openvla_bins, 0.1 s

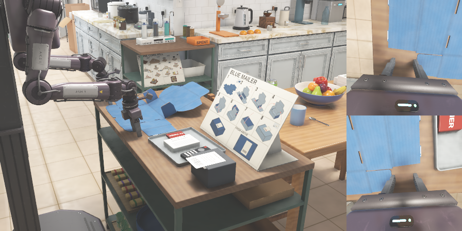R -158 70 1610, 16 89 44, 43 34 -84, 49. L -346 -77 1973, 16 88 45, 44 34 -83, 49. Base. Camera 1545, -1 -93 -38

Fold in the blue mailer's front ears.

128 127 128 128 127 128 116 128 127 127 128 128 128 116 128 128 128
